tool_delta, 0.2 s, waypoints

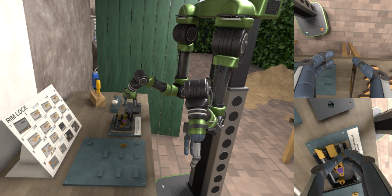R -77 544 1134, 4 100 -1, 98 -4 -20, 0, tips 0 -7 146, 12 9 147, -12 5 145. L 180 434 557, 0 100 1, -2 1 -100, 45, tips 0 32 145, 12 -31 146, -12 -30 147. Base. Camera 616, 2 37 93, 100 -6 0

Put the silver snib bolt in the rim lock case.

R500500504499500500500t500503498i500493497m500500499 L500500500500500500501t500501500i500500501m500500500 B500500500
